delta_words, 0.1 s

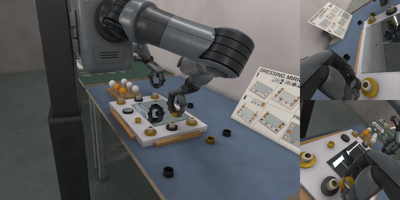R 117 402 902, -2 100 2, -62 -2 79, 27, tips 16 22 123, 25 66 125, 6 65 124, -14 43 56. L 42 399 1282, 3 100 -1, -87 4 50, 27, tips 17 -22 124, 25 -66 125, 6 -64 125, -13 -42 57. Base. Camera 507, 0 36 93, 100 -1 0

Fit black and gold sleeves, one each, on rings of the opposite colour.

R left 5 down 5 near 3 close 15t502518496i499489497m500493497r500500501 L left 2 down 5 near 3 close 15t501483496i499508498m500507497r500501500 B500500500
